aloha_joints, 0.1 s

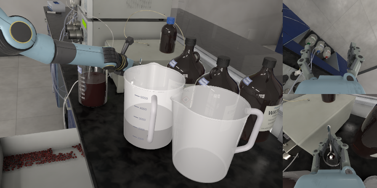R joints 31 31 38 -101 18 -57, 663 -590 968, 88 -14 -45, -16 -99 0, 7. L joints 48 0 48 0 -96 0, 615 241 984, 0 0 -100, 0 100 0, 104. Torso joints 617. Camera -345 -1029 1425, 82 33 -46, 42 -91 8
[0.841, 0.000, 0.829, 0.000, -1.667, 0.000, 1.00, 0.536, 0.543, 0.661, -1.771, 0.320, -0.990, 0.07, 0.617]

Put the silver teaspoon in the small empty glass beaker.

[0.841, 0.000, 0.829, 0.000, -1.667, 0.000, 1.00, 0.567, 0.523, 0.552, -1.554, 0.304, -1.246, 0.00, 0.617]
